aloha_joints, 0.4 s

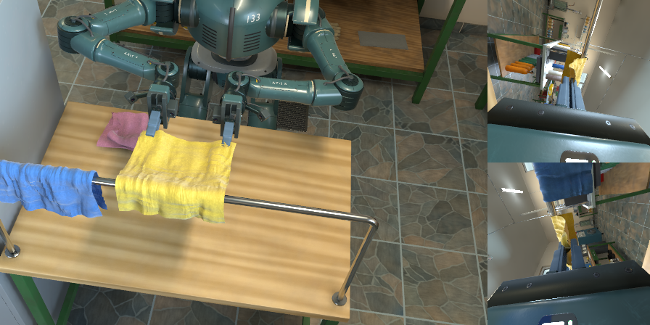R joints 102 41 -95 114 8 -73 1, 609 -138 1155, 100 0 1, 1 0 -100, 10. L joints 92 24 -85 107 4 -82 -6, 606 43 1149, 100 -1 0, 0 -1 100, 2. Torso joints 333. Base. Camera 1474 107 2210, -61 -1 -79, -11 99 7
[1.609, 0.427, -1.485, 1.867, 0.070, -1.434, -0.097, 0.02, 1.776, 0.717, -1.663, 1.992, 0.141, -1.268, 0.024, 0.09, 0.333, 0.000, 0.000, 0.000]

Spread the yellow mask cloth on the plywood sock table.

[1.667, 0.436, -1.379, 1.963, 0.323, -1.568, -0.190, 0.00, 1.868, 0.745, -1.588, 2.091, 0.430, -1.361, -0.086, 0.05, 0.333, 0.000, 0.000, 0.000]
